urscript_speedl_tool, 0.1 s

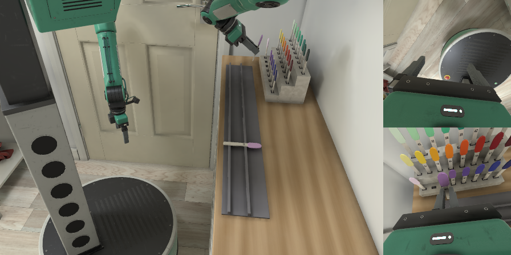R 241 471 1067, 77 64 -8, -11 0 -99, 11. L -308 887 1078, 0 100 0, 47 0 -88, 110. Camera 1412, 1 62 78, 100 -1 0

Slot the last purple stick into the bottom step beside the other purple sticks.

speedl(in_tool([0.051, -0.040, 0.115, 0.02, 0.46, 0.05]), a=5) # right
rq_move(239) # right
speedl(in_tool([0.000, 0.000, 0.000, 0.00, 0.00, 0.00]), a=5) # left
rq_move(0) # left
